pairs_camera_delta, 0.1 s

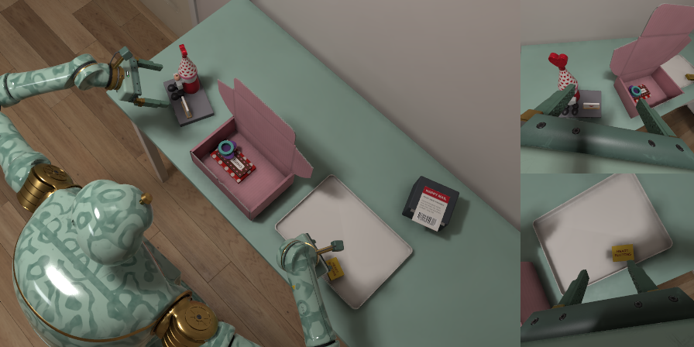R 158 220 1350, 36 13 92, 49 81 -30, 69. L -275 -244 1397, 79 5 61, 22 91 -36, 110. Base. Camera 1439, 1 -38 -93

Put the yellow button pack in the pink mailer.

R: position x=+18 y=+25 z=-9 rotation rx=-1.3 ry=+2.3 rz=+6.5 | L: position x=+0 y=+0 z=+0 | base forward=+0 left=+0 turn_left=+0.0
